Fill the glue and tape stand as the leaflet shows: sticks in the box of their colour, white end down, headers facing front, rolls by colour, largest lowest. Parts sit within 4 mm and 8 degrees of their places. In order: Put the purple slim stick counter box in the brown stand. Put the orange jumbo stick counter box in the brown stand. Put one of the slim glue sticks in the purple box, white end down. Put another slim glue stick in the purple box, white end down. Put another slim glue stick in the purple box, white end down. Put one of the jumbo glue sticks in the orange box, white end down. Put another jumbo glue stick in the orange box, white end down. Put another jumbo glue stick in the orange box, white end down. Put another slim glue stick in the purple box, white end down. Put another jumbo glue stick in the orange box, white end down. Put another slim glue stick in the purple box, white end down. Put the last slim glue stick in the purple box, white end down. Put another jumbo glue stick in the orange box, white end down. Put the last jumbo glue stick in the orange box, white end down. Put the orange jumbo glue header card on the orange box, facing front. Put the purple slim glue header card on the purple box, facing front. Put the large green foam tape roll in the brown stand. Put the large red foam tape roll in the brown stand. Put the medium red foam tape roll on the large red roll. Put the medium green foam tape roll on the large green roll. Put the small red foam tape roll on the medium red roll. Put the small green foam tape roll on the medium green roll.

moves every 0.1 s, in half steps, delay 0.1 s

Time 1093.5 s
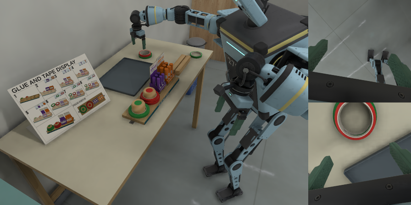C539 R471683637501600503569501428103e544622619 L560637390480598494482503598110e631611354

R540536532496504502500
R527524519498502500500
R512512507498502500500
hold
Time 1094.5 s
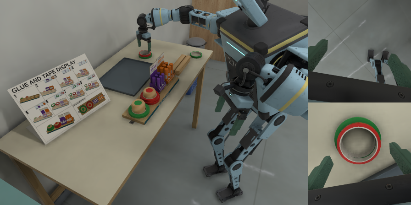C539 R479691643500600500567500426103e553624626 L560637390480598494482503598110e631611354

R500540502
R500534502
R502528500
R500516500
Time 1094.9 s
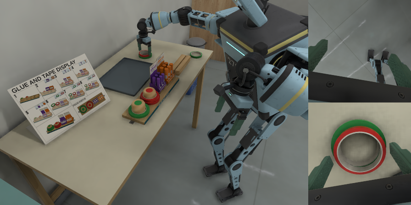C539 R479699644500600500567500426103e551626624 L560637390480598494482503598110e631611354

hold
R500500500
R500500500500500500483
hold
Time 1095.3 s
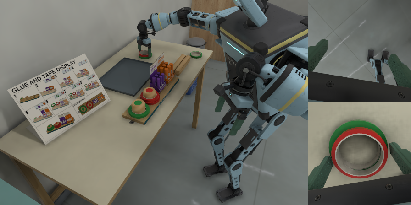C539 R479701644500600500567500426103e550627624 L560637390480598494482503598110e631611354

hold
hold
R500500500500500500497
hold
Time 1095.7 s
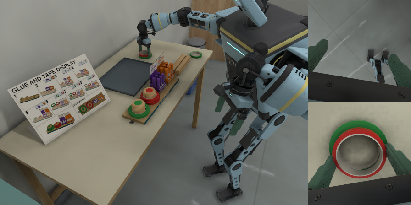C539 R479701644500600500567500426086e550627624 L560637390480598494482503598110e631611354

hold
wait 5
R500482500
R502464498
R520460491500494500500
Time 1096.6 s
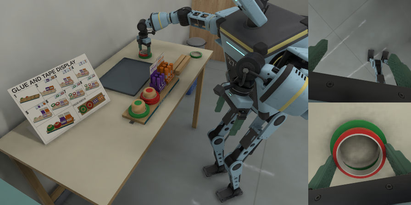C539 R479699644500600500567500426085e551626624 L560637390480598494482503598110e631611354

R541468480500488500500
R563486469500480500500
R578506460500476498500
R584518456500474498500
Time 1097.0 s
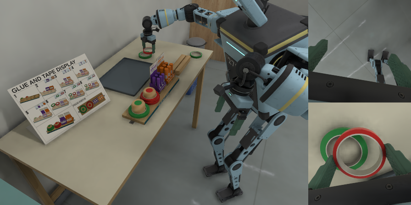C539 R490694638500600500575500434085e562623631 L560637390480598494482503598110e631611354

R584520456500474498500
R578518460500476498500
R567518467498480498500
R541524478498488498500
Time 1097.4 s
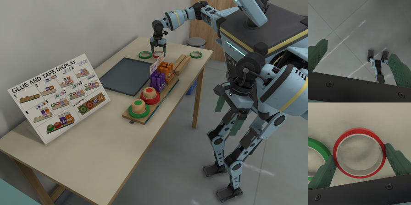C539 R507698629500600501586500449085e578622638 L560637390480598494482503598110e631611354

R518526491498494498500
R506518498
R500506500500500500500
hold
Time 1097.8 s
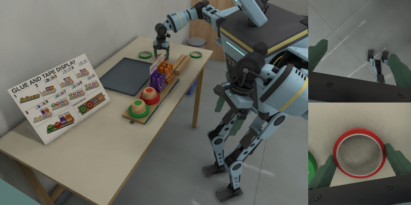C539 R511702627501600500588499453085e581621639 L560637390480598494482503598110e631611354

R500500498
hold
hold
R500506500
R500514500
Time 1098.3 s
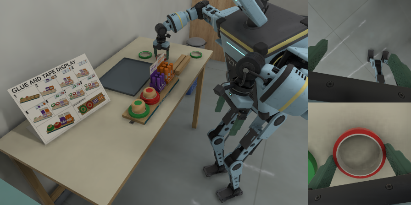C539 R511702627501600501588499453085e581621639 L560637390480598494482503598110e631611354

R500516502
R500514502500500500517
R500510500
hold
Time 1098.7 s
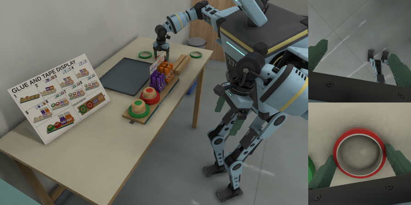C539 R511705627501600501588499453091e580622638 L560637390480598494482503598110e631611354

hold
hold
hold
R500484500
R498464502
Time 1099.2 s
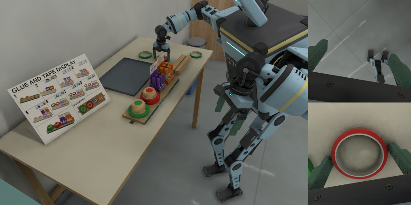C539 R511705627501600501588499453102e580622638 L560637390480598494482503598110e631611354

R490448506500504500500
R475444513500508500508
R449462526500516500500
R426486538500524500500
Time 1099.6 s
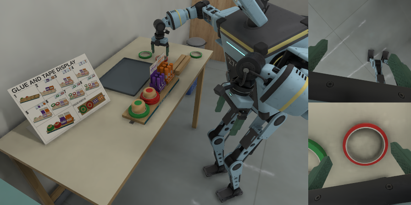C539 R507694629501600501586500449110e581621639 L560637390480598494482503598110e631611354

R416498544500526500500
R416498546500526502500
R426498542500524502500
R438500535502520502500e432504465
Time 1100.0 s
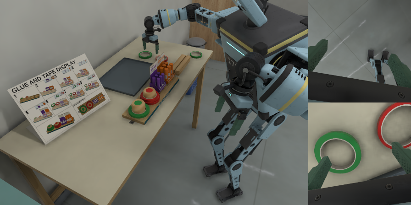C539 R489693639501600499575499433110e565623633 L560637390480598494482503598110e631611354

R451500526502516502500
R465498518502510502500
R484502511
R496500504500502500500
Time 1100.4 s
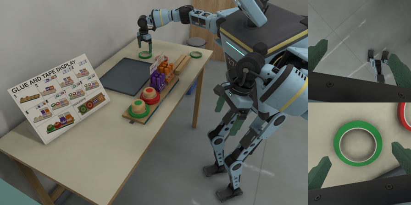C539 R480693644500600500567500426110e553624626 L560637390480598494482503598110e631612354

hold
hold
R498516500
R498532500
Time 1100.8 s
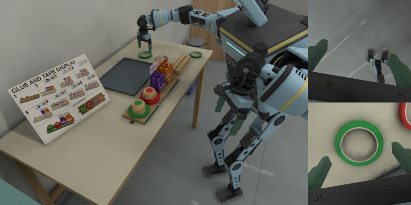C539 R480693644500600500567500426110e552624626 L560637390480598494482503598110e631612354

R500540500500498500500
R502542502
R502538500
R500528500
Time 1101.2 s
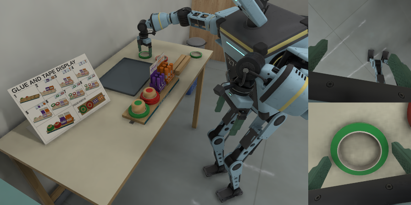C539 R480702645500600500567500426110e551627624 L560637390480598494482503598110e631612354

R500516500
hold
hold
hold
R500500500500500500487
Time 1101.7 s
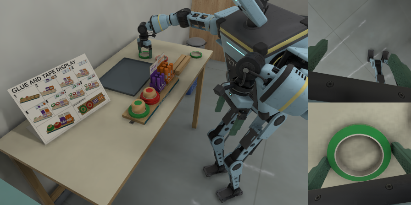C539 R479705645500600500567500426110e550629624 L560637390480598494482503598110e631612354

hold
hold
hold
hold
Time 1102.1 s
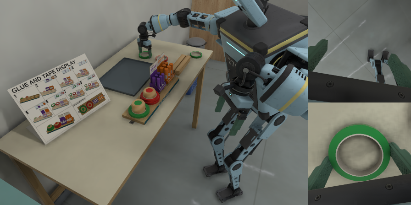C539 R479705645500600500567500426099e550629624 L560637390480598494482503598110e631612354

R500500500500500500497
hold
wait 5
R500478500
R498456496
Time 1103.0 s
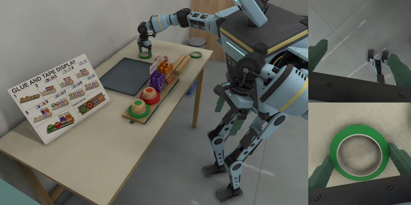C539 R480705645500600500567500426096e550629624 L560637390480598494482503598110e631612354

R485444477
R472442451500498500500
R459448428500494500500
R452456414500494500500
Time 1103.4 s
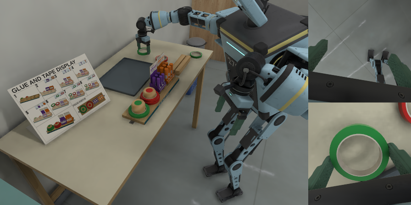C539 R477694639500600500568500427096e550625624 L560637390480598494482503598110e631611354

R452462408500494500500
R454464406500494500500
R457468402500494500500e456486460
R463472400500494500500e460484460
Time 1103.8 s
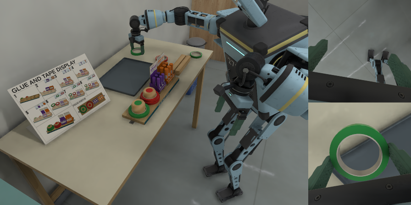C539 R466685620500600500571500430096e542623618 L560637390480598494482503598110e631612354

R467476397500494500500
R473480395500494500500
R477484393500494500500
R481488393500494500500
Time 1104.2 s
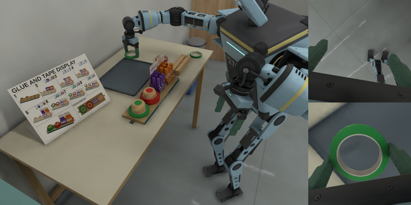C539 R459679597500600500574500433096e534621608 L560637390480598494482503598110e631611354

R485492391500494500500e470492453
R491494390500494500500e470492451
R495496388500494500500e472496449
R497498388500492500500e473498445
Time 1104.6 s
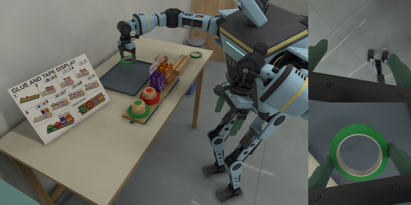C539 R455677573500600500577500437096e527620598 L560638390480598494482503598110e631612354

R499502390500492500500e475500443
R499500390498494500500e475500439
R505502390498494500500e477502437
R509500389500494500500e481500435
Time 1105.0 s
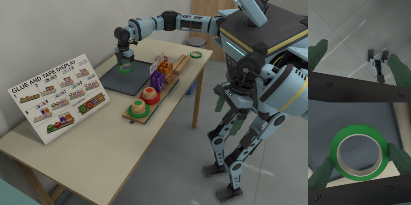C539 R455677548500600500581500441096e521619585 L560637390480598494482503598110e631612354

R515498389500494500500e483500433
R519502391500492500500e487502435
R523500393498492500500e491500436
R529502393498494500500e493500436
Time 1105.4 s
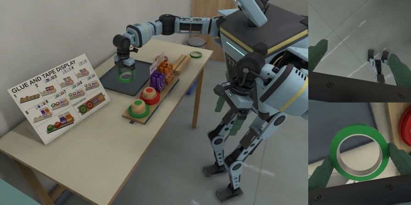C539 R458677524500600500584500445096e518620570 L560637390480598494482503598110e631612354

R533500394500494500500
R539500396500494500500
R543498398500494500500
R545502400500494500500
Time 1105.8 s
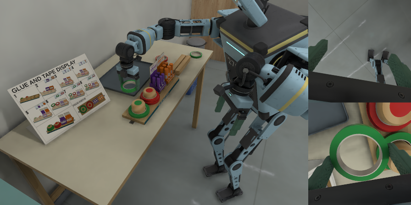C539 R465677500501600500586500449096e517620556 L560637390480598494482503598110e631611354

R544506408500494500500e507498438
R538510422
R524520453498498500500
R511530483498498500500
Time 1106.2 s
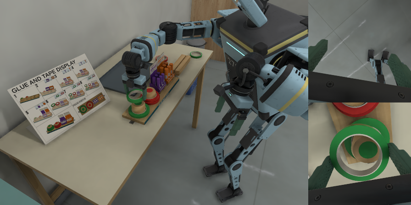C539 R474678480501600501588500452096e518620542 L560638390480598494482503598110e631612354

R502522498
R500508500
hold
hold
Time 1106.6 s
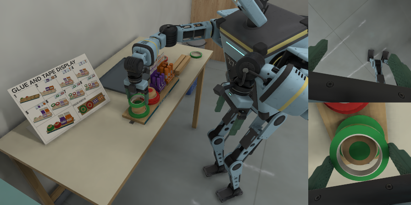C539 R475682478501600500588499453096e518623541 L560637390480598494482503598110e631612354

R500506500
R500512502
R500512500
R500510500
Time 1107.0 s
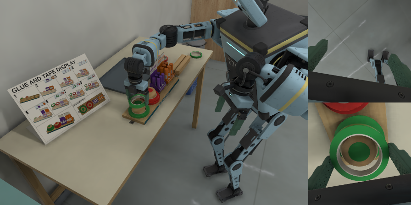C539 R475684478501600500588499453096e518624541 L560637390480598494482503598110e631612354

R500510500
R500508500
R500508500
R500508500
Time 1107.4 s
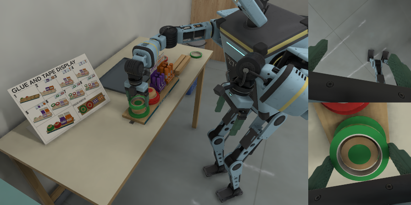C539 R475686478501600500588500453096e518625541 L560637390480598494482503598110e631612354

R500508500
R500510500
R502512500
R502512500
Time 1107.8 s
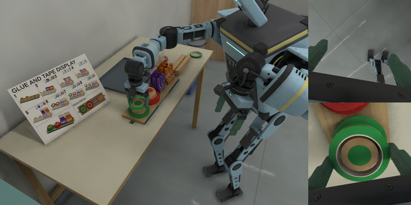C539 R475687478500600500588500453096e518625540 L560637390480598494482503598110e631612354

R500508500
hold
hold
R500498500500500500494
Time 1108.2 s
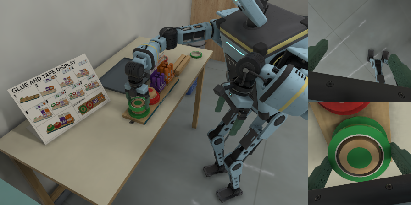C539 R475689478501600500588500453101e518626540 L560637390480598494482503598110e631612354

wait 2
R500512500
R500524500
R500530500
R500526500
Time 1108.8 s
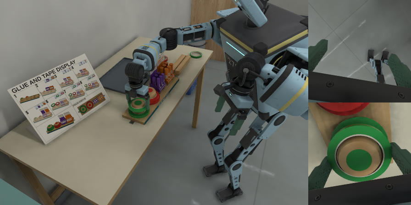C539 R475691478501600500588499453102e519628540 L560637390480598494482503598110e631612354

R500520500
R500512500500500500510
hold
hold
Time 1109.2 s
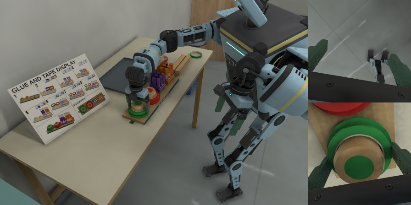C539 R475696478501600500588500453106e519630539 L560637390480598494482503598110e631612354

R500502500
hold
hold
hold
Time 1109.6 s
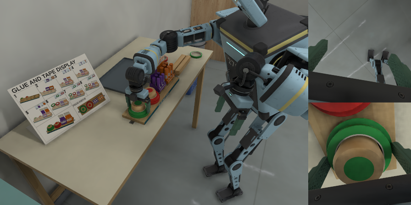C539 R475696478501600500588500453110e519631539 L560637390480598494482503598110e631612354

R500480500
R500456500e496470506
R498436502
R496430510500502500493
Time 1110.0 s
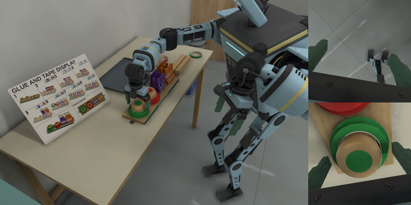C539 R475690478500600500588500453110e519628540 L560637390480598494482503598110e631612354

R488438539500510500500
R477454571500518500500
R472468593500522500500e494478578
R473476601500524500500e498480582
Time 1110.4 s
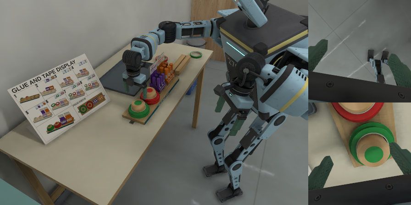C539 R472678489500600500584500445103e517621549 L560637390480598494482503598110e631612354

R477482603500524500500e500486582
R481486605502524500500
R485484607502526500500
R491484607500528500500
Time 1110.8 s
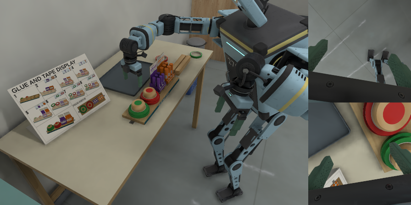C539 R468673512500600500572500430103e517618567 L560638390480598494482503598110e631612354

R497490606500528500500
R501492608500526500500e526490581
R507492608502526500500
R511492606502528500500
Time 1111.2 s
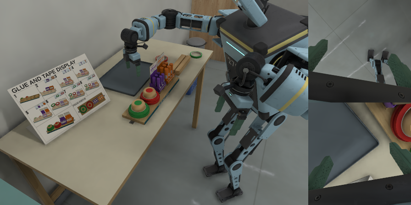C539 R467671536500600500556500417103e522617586 L560637390480598494482503598110e631611354

R517500605500528500500
R521498607500528500500
R523500607500528500500
R525502603500528500500e551498568
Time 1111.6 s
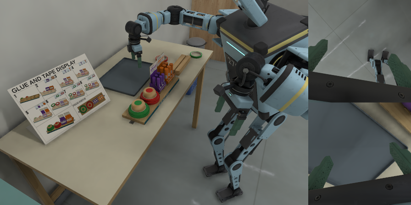C539 R472671559500600500537500407103e531617604 L560637390480598494482503598110e631611354

R529506603502528500500
R533508601502528500500
R539512600500528500500
R543518598500526500500
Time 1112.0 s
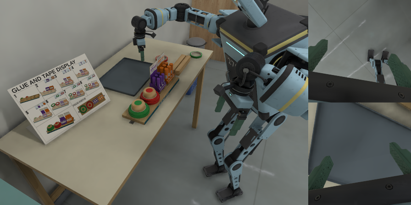C539 R478672582499600500516500401103e543618618 L560637390480598494482503598110e631612354

R546524594500526500500
R550528590500526500500
R554532588500526500500
R558536583500524500500
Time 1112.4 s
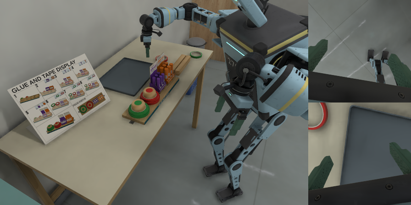C539 R489678602499600500496500400103e558621630 L560637390480598494482503598110e631612354

R562540579502522498500
R562542575502522498500
R559542567500520500500
R555538557500518500500
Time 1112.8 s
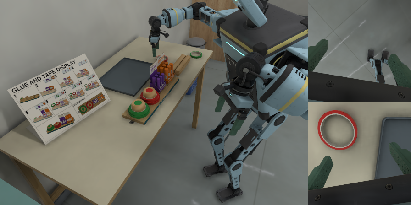C539 R502687619500600500478500402103e574622637 L560637390480598494482503598110e631612354

R542530544500514500500e545506512
R527518529500508500500
R513508513500504500500
hold
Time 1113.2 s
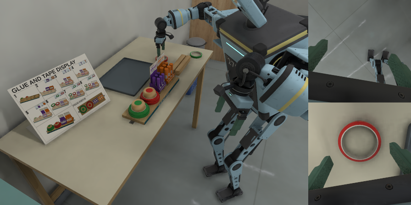C539 R511693627500600500469500405103e584623639 L560637390480598494482503598110e631612354

R500502500
hold
R500504500
R502516498
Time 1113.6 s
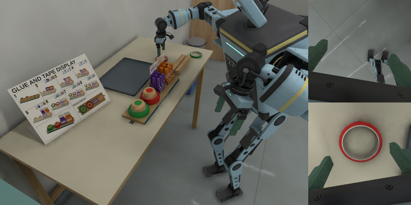C539 R511693628500600500469500405103e584623639 L560637390480598494482503598110e631612354

R502530498
R502540498
R502542498
R502538498
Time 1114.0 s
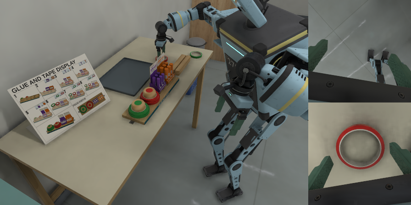C539 R511700627500600500469500405103e583623639 L560637390480598494482503598110e631612354

R500530498
R500516500
R500504500500498500500
hold
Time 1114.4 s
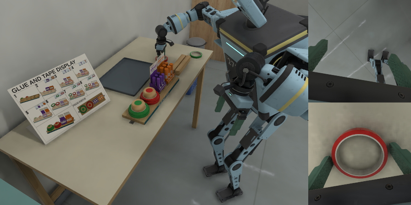C539 R511705627500600500469500405103e581623639 L560637390480598494482503598110e631612354

hold
R500500500500500500483
hold
hold
